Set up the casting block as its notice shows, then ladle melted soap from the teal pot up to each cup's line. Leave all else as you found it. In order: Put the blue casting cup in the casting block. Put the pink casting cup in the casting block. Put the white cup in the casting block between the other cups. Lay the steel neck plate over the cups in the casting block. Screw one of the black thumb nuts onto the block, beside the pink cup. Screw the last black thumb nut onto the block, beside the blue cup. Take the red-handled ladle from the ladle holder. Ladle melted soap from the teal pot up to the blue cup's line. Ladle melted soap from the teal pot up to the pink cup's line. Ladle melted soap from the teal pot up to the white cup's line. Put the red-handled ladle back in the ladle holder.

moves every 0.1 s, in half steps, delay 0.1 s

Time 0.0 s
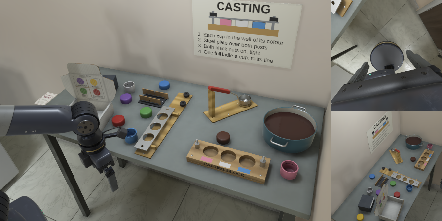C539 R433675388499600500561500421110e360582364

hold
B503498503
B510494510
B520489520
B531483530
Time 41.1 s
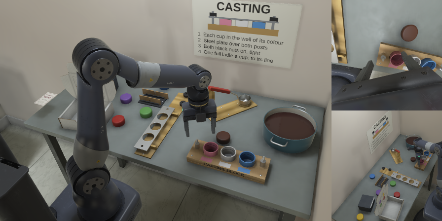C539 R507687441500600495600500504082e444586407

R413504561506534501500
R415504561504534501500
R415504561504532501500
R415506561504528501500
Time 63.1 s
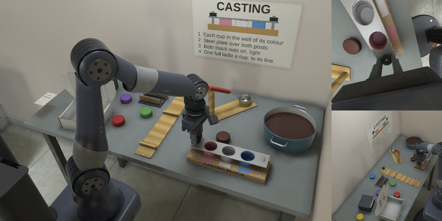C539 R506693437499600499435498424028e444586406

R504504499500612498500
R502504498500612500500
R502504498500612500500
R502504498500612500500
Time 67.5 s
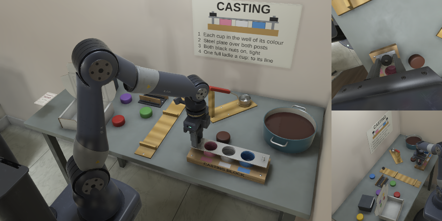C539 R506694437499600500530500595037e444586406

R500500500500438500500
R500500500500466500500
hold
hold
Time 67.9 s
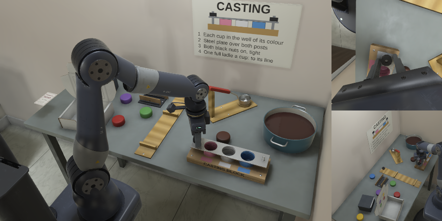C539 R506694437499600500492500600037e444586406

R500500500500502500481
hold
R500500500500500500500
hold
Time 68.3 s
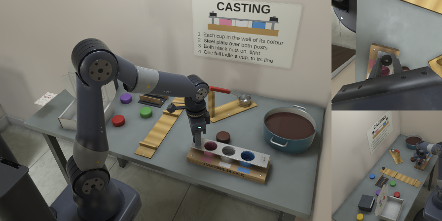C539 R506694437499600500492500600029e444586406

R500500500500504500500
R500500500500522500500
R500500500500546500500
R500500500500574500500
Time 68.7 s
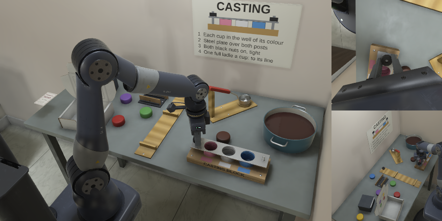C539 R506694437499600500499500600029e444586406

R500500500500596500500
R500500500500606500500
R500500500500606500500
R500500500500608500500
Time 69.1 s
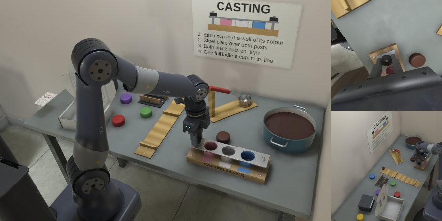C539 R506694437499600500568501573029e444586406

R500500500500608500500
R500500500500608500500
R500500500500608500500
R500500500500608500500
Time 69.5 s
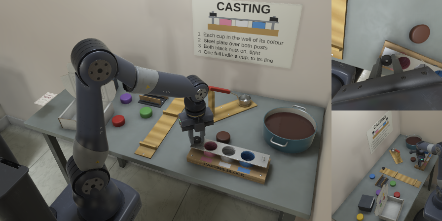C539 R506694437499600500600501501029e444586406

R500500500500608502500
R500500500500610502500
R502500500500610502500
R502500500500606502500
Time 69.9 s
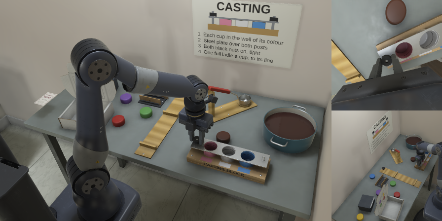C539 R506694437499600500576500435029e444586406

R502500500500608502500
R502500500500608500500
R502500500502608500500
R502500500502608500500
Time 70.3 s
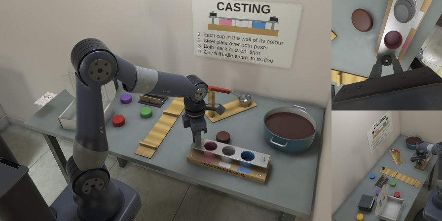C539 R506694437499600499496499400029e444586406

R502500500502608500500
R502500500502608500500
R502500500502610500500
R502500498502606500500
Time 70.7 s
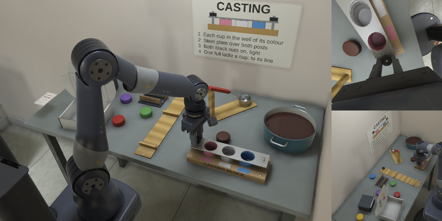C539 R506694437499600499424499435029e444586406

R500500498500606500500
R500500498500610500500
R500500498500610500500
R500500498500608500500
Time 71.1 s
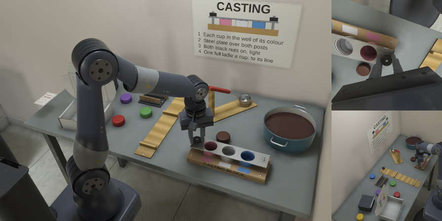C539 R506694437499600499400499499029e444586406

R500500498500604500500
R500500498500584500500
R500500498500562500500
R500500500500534500500
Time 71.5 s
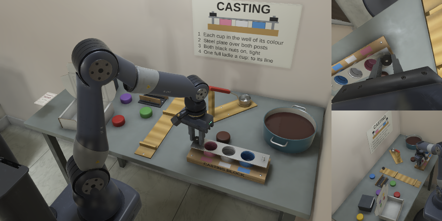C539 R506694437499600500429499570029e445586406

R500500500500512500500
hold
hold
R500500498500500500510
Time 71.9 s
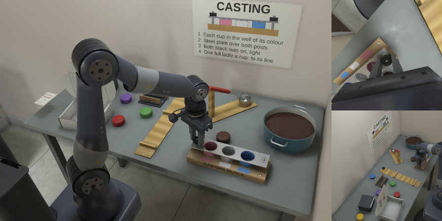C539 R506694437499600500437499577029e445586406

R500500498500500500509
hold
hold
R498498500500488500500
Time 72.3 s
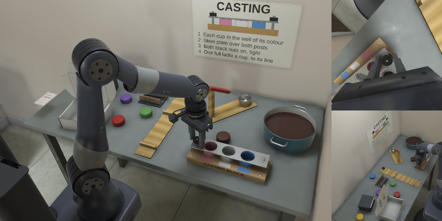C539 R506694437499600500437499577038e445586406

R500498500500466500500
R500500500500438500500
R500500500500412500500
R498500500500398500500
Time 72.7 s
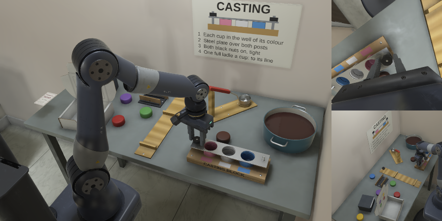C539 R506694437499600500419499559038e445586406

R500500500502392500500
R500500500502394500500
R500498500500394498500
R498498500500392498500
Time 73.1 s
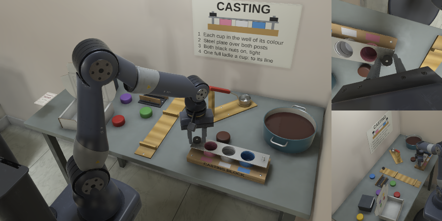C539 R506694437499600500403499475038e444586406

R498500500500394500500
R500500498500394500500
R500500498500392500500
R500498500500392500500
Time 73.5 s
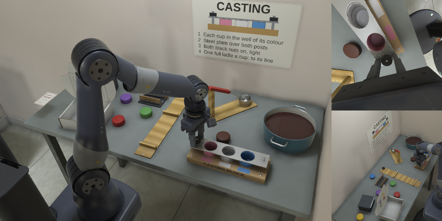C539 R506694437499600500451499413038e444586406

R500500500500392500500
R500500500500394500500
R500500500500394500500
R500498500500392500500
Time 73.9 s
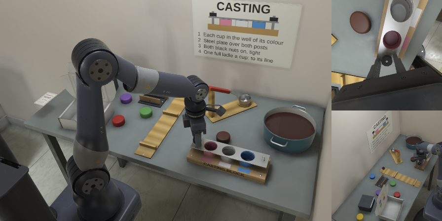C539 R506694437499600500529500404038e444586406

R500500500500390500500
R498500498500392500500
R498500498500394500500
R500498500500394500500
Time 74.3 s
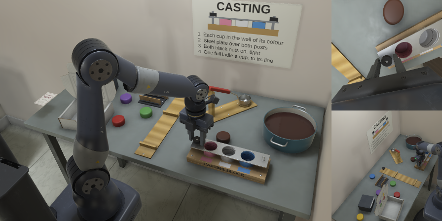C539 R506694437499600500585501447038e445586406

R500498500500392500500
R500500500500390500500
R500500500500394500500
R500500500500394500500
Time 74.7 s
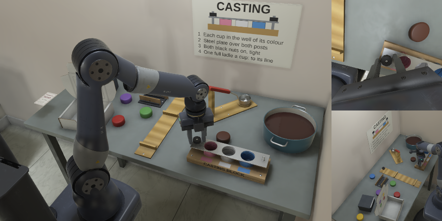C539 R506694437499600499594501535038e445586406

R498498500502392500500
R498498500502394500500
R500500498500394498500
R500500498500404498500
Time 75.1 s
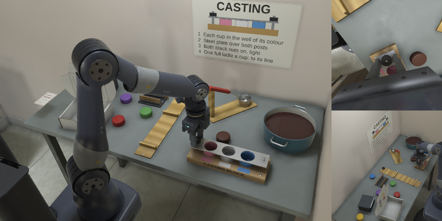C539 R506694437499600500541501591038e444586406

R500500500500424500500
R500500500500454500500
R500500500500480500500
hold
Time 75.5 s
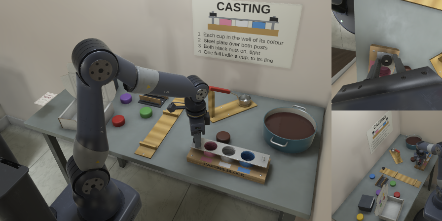C539 R506694437499600500495500600038e445586406

hold
R500498500500500500481
hold
hold
hold
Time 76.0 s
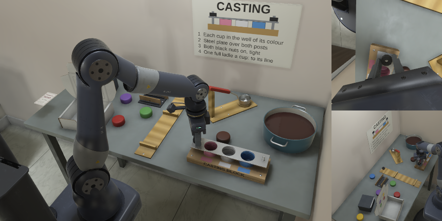C539 R506694437499600500493500600029e445586406

hold
hold
R498500500500512500500
R498500500500534500500
R498500500500562500500
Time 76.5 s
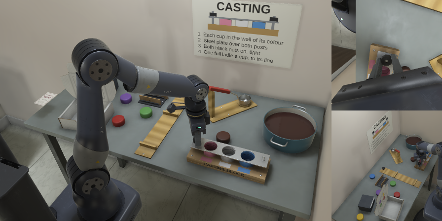C539 R506694437499600500500500600028e444586406

R500500500500588500500
R500500500500602500500
R500500500500606500500
R500500500500606500500
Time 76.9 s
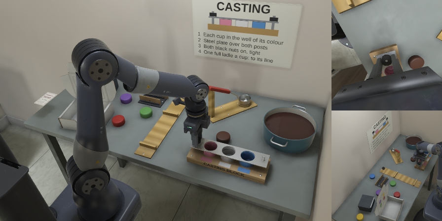C539 R506694437499600500561501579028e444586406

R500500500500608500500
R500500502500608500500
R500500502500608500500
R500500502500608500500
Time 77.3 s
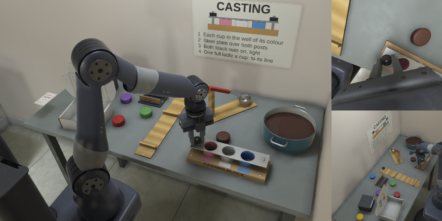C539 R506694437499600500598501520028e444586406

R500500502500606500500
R502500500500606500500
R502500500500608500500
R502500500500608500500
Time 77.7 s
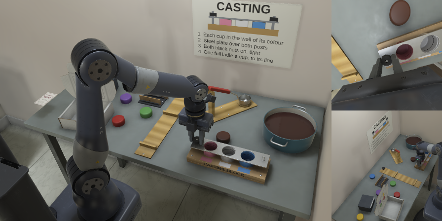C539 R506694437499600500576500435028e444586406

R502500500500608502500
R502500500500608502500
R502500500500606500500
R502500500500608500500
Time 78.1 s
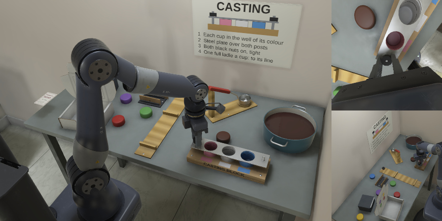C539 R506694437499600500516500401028e444586406

R502500500500608500500
R502500500500608500500
R502500498500608500500
R502500498500608500500
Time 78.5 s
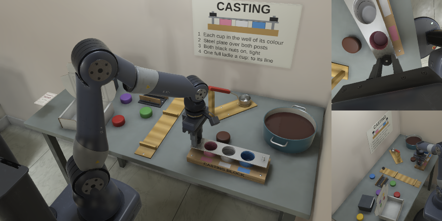C539 R506694437499600500439499421028e444586406

R502500498500608500500
R500500498500608500500
R500500498500610500500
R500500498500608502500
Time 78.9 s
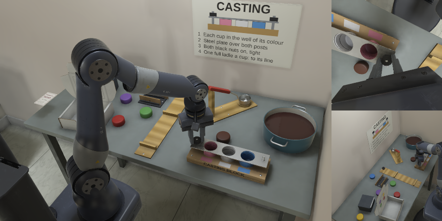C539 R506694437499600500401499489028e444586406

R500500498500606502500
R500500498500596500500
R500500498500576500500
R500500498500546502500
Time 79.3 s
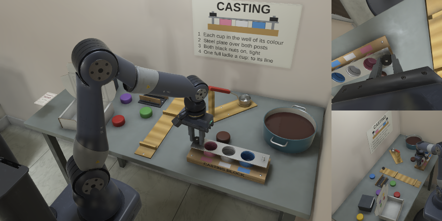C539 R506694437499600500426500567028e444586406

R500500498500520500500
hold
hold
R500500498500500500510
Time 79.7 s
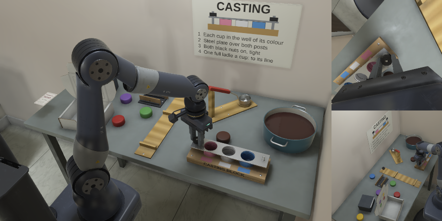C539 R506694437499600500437500577028e444586406

R500500498500500500509
hold
R498500500
R498500500500496500500
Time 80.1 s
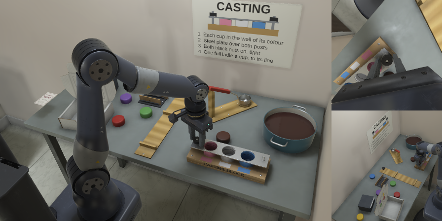C539 R506694437499600499437500578037e445586406

R500500500500478500500
R500498500500456500500
R500498500500430500500
R500500500502410500500
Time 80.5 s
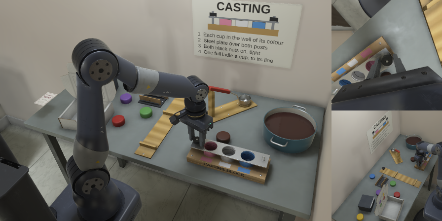C539 R506694437499600499425500566037e445586406

R500500500500402500500
R498500500500400500500
R498498500500400500500
R500498500500400500500
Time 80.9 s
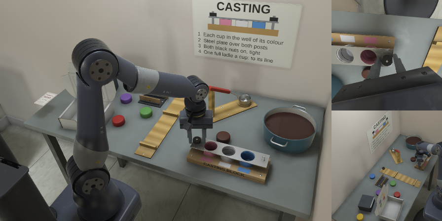C539 R506694437499600500400499500037e445586406

R500500500500398500500
R500500500500400500500
R500500498500398500500
R500500498500400500500
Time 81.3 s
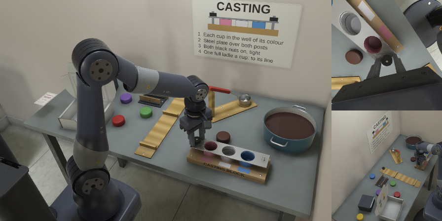C539 R506694437499600499427499432037e445586406

R500500500500400500500
R500498500500400500500
R498498500500400500500
R498500500500400500500
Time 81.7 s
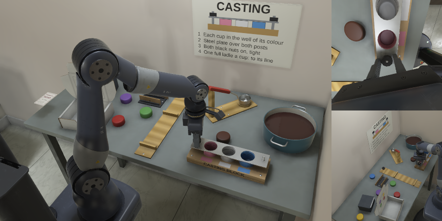C539 R506694437499600499493499400037e445586406

R500500500500398500500
R500500500500404500500
R500500498500422500500
R500500498500444500500
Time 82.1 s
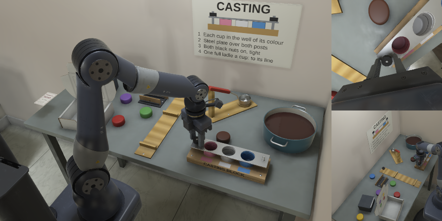C539 R506694437499600500563500423037e445586406

R500498500500470500500
R500498500500490500500
hold
R498500500500500500481
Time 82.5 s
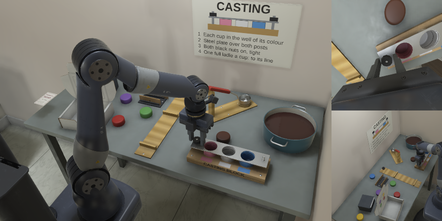C539 R506694437499600500582500442037e445586406

hold
hold
hold
R500500500500504500500
